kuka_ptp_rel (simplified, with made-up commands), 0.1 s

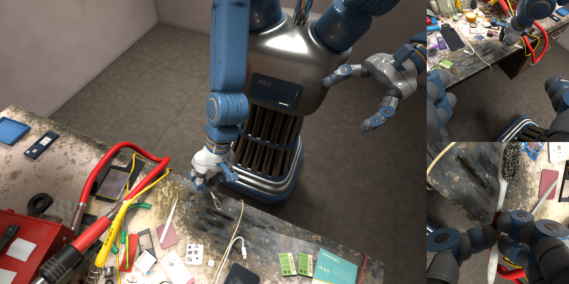R joints -20 65 -13 80 140 -23 -92, 626 -50 93, 38 -5 -92, 70 -64 32, 0, tips 0 -12 107, 16 8 110, -15 11 111. L joints 19 8 -7 139 86 38 -48, 416 192 297, 62 -58 -52, -58 -79 19, 100, tips 0 62 116, 15 -60 118, -15 -60 118. Torso joints 196. Camera 865 88 655, -52 -26 -81, -43 90 -2

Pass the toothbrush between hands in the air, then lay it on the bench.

R: PTP_REL {A1 1.05, A2 -0.13, A3 2.26, A4 -1.23, A5 -0.63, A6 -1.87, A7 10.19}
L: PTP_REL {A1 -1.38, A2 1.59, A3 1.05, A4 -0.52, A5 5.99, A6 -3.30, A7 2.52}
L: GRIP(82.2)
L: SET_thumb({thumb_x 0.0, thumb_y -4.2, thumb_z 0.9})
L: SET_index({index_x 0.0, index_y 4.0, index_z 0.9})
L: SET_middle({middle_x 0.0, middle_y 4.0, middle_z 0.9})
